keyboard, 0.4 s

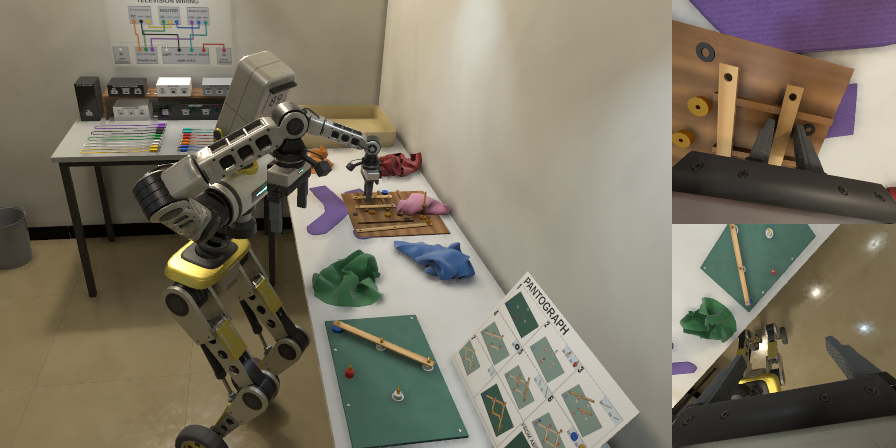R -72 577 1012, 0 100 0, -38 0 -92, 110. L 169 971 1875, -1 100 1, -17 -1 99, 27. Base. Camera 999, 2 51 86, 100 -5 0

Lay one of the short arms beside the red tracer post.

L> x27
